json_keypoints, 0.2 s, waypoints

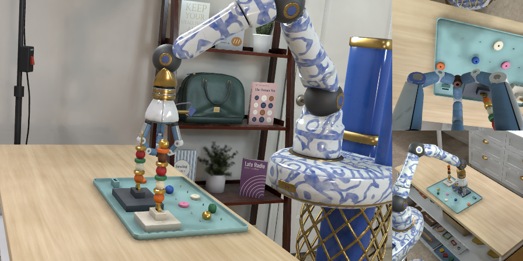R 513 -169 94, 0 -1 -100, 60 80 0, 13, tips 0 -15 132, 13 7 132, -12 7 132. Camera 1315 866 406, -66 -73 -18, -75 65 9
{"arm": {"points": [513.6, -168.2, 214.1, 503.6, -182.2, 94.2, 523.4, -155.5, 94.0], "thumb": [0.0, -14.8, 131.7], "index": [13.0, 7.4, 131.8], "middle": [-12.1, 7.1, 131.9]}}

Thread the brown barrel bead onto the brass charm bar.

{"arm": {"points": [539.5, -149.9, 257.1, 533.0, -158.3, 137.2, 545.9, -143.0, 137.1], "thumb": [0.0, -9.4, 128.5], "index": [4.8, 3.0, 125.9], "middle": [-4.4, 3.0, 126.7]}}
